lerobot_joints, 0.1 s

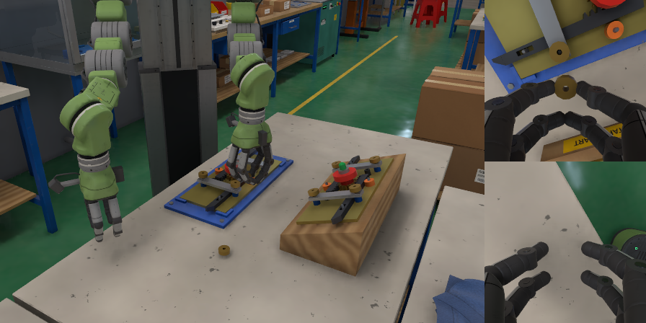R joints 6 36 29 30 142 116 -58, 654 -254 51, 0 0 -100, -97 -24 0, 35, tips 19 -25 147, 18 25 147, -18 26 147, -18 -25 147. L joints -12 14 57 32 47 -130 -9, 590 91 93, 0 0 -100, -38 93 0, 18, tips 19 17 146, 18 -17 146, -18 -6 142, -18 6 142. Torso joints 706. Base. Camera 1466 -158 598, -86 22 -45, 25 97 0
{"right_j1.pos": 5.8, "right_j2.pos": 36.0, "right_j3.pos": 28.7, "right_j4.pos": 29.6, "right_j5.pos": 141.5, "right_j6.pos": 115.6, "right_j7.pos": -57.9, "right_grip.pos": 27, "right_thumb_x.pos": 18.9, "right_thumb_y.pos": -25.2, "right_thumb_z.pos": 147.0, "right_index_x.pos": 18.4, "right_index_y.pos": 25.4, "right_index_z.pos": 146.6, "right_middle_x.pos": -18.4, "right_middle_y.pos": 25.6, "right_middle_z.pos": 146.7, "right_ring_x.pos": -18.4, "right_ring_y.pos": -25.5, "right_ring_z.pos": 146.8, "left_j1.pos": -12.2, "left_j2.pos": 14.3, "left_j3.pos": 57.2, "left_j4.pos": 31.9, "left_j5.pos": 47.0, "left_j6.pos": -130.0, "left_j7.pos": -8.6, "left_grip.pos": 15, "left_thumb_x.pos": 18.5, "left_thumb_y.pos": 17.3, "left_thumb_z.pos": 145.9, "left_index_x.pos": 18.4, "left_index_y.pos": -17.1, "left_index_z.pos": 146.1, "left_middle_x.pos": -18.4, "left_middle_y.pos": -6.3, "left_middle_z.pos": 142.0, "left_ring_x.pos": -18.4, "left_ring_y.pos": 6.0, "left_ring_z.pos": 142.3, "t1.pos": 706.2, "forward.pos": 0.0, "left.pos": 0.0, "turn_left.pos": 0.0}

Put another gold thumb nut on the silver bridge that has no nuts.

{"right_j1.pos": 5.8, "right_j2.pos": 36.3, "right_j3.pos": 28.5, "right_j4.pos": 29.5, "right_j5.pos": 141.6, "right_j6.pos": 115.4, "right_j7.pos": -57.9, "right_grip.pos": 28, "right_thumb_x.pos": 18.9, "right_thumb_y.pos": -24.7, "right_thumb_z.pos": 146.7, "right_index_x.pos": 18.4, "right_index_y.pos": 25.4, "right_index_z.pos": 146.3, "right_middle_x.pos": -18.4, "right_middle_y.pos": 25.1, "right_middle_z.pos": 146.6, "right_ring_x.pos": -18.4, "right_ring_y.pos": -25.6, "right_ring_z.pos": 146.5, "left_j1.pos": -12.2, "left_j2.pos": 14.5, "left_j3.pos": 57.1, "left_j4.pos": 31.8, "left_j5.pos": 46.9, "left_j6.pos": -129.9, "left_j7.pos": -8.7, "left_grip.pos": 3, "left_thumb_x.pos": 18.5, "left_thumb_y.pos": 6.3, "left_thumb_z.pos": 141.5, "left_index_x.pos": 18.4, "left_index_y.pos": 0.1, "left_index_z.pos": 139.7, "left_middle_x.pos": -18.4, "left_middle_y.pos": -0.5, "left_middle_z.pos": 139.5, "left_ring_x.pos": -18.4, "left_ring_y.pos": 0.3, "left_ring_z.pos": 139.7, "t1.pos": 706.2, "forward.pos": -1.8, "left.pos": -31.2, "turn_left.pos": 4.6}
